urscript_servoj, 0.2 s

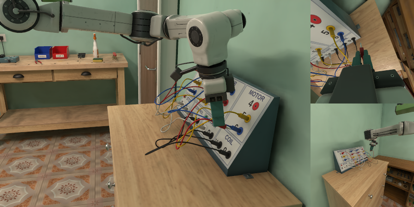R joints -11 82 84 82 -68 -93 -50, 835 -278 186, 23 5 -97, -32 -94 -12, 12. Torso joints 593. Base. Camera 544 -863 451, 20 92 -33, 98 -21 1
servoj([-0.1855, 1.4336, 1.4644, 1.4323, -1.1853, -1.6228, -0.8725])
rq_move(224)
set_torso([0.593])
set_base([0.000, 0.000, 0.0000])

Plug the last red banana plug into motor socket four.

servoj([-0.2063, 1.4446, 1.3778, 1.3937, -1.2517, -1.6591, -0.9192])
rq_move(255)
